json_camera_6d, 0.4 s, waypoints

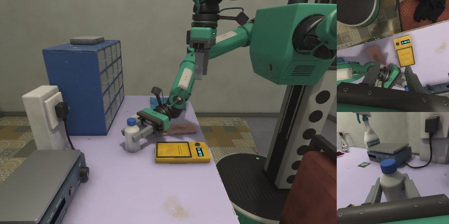R -118 70 608, -68 43 -60, -73 -30 61, 44. L 94 -113 563, -2 91 41, -38 37 -85, 54. Camera 375, 3 -91 -41
{"right": {"position": [-0.118, 0.070, 0.608], "rotation": [-0.089, -0.850, -0.519, -0.732, -0.298, 0.612], "gripper": 0.044}, "left": {"position": [0.094, -0.113, 0.563], "rotation": [0.925, 0.169, -0.339, -0.379, 0.374, -0.847], "gripper": 0.054}}

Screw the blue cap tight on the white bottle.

{"right": {"position": [-0.118, 0.073, 0.609], "rotation": [-0.090, -0.850, -0.519, -0.738, -0.293, 0.608], "gripper": 0.035}, "left": {"position": [0.093, -0.112, 0.562], "rotation": [0.925, 0.169, -0.340, -0.379, 0.375, -0.846], "gripper": 0.054}}
